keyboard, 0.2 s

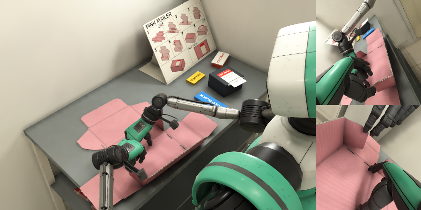R -74 968 808, -7 100 4, -76 -3 -65, 96, tips 15 -13 122, 23 106 124, 6 108 125, -10 40 66, -21 39 59. L -74 877 677, -3 98 19, -52 14 -84, 28, tips 15 -26 125, 24 -69 126, 6 -69 126, -10 -40 63, -21 -38 57. Base. Camera 983, 0 67 74, 100 0 0

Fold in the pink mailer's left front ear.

R> d2 r19 s3 x11 middle -1 -1 0 L> a24 r12 w16 l2 z13 ring 0 0 1 little 0 -1 1
